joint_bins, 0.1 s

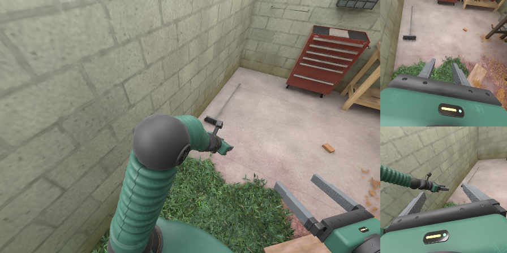R joints 115 68 129 145 -21 21 161, 388 -105 567, 63 71 -31, 71 -69 -12, 110. L joints -15 21 -16 127 128 19 44, 577 146 336, 68 -18 -71, -26 -97 0, 50. Torso joints 744. Base. Camera 94 42 969, 56 37 -74, 55 -83 0

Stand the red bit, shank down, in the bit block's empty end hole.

128 128 128 128 128 128 128 255 128 128 128 128 128 128 128 117 128 134 128 128
